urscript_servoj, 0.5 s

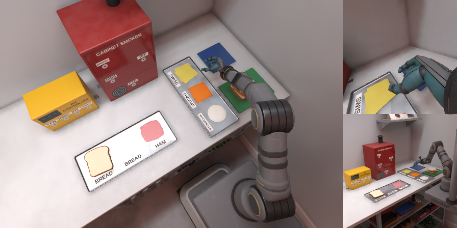R joints 21 44 -12 94 -54 -34 114, 632 -196 89, 64 53 -55, 63 -78 -2, 25, tips 13 13 105, 13 66 105, 5 37 62. Torso joints 526. Base. Camera 229 239 871, 32 -20 -93, -53 -85 -1
servoj([0.3597, 0.7737, -0.2044, 1.6448, -0.9491, -0.5967, 1.9834])
rq_move(175)
set_thumb([0.013, 0.013, 0.105])
set_index([0.013, 0.066, 0.105])
set_middle([0.005, 0.037, 0.062])
set_torso([0.526])
set_base([0.000, 0.000, 0.0000])

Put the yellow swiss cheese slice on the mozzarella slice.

servoj([0.0295, 1.0040, -0.3476, 1.4767, -0.1676, -0.4087, 1.6685])
rq_move(174)
set_thumb([0.013, 0.012, 0.105])
set_index([0.012, 0.066, 0.106])
set_base([0.000, 0.000, -0.0002])
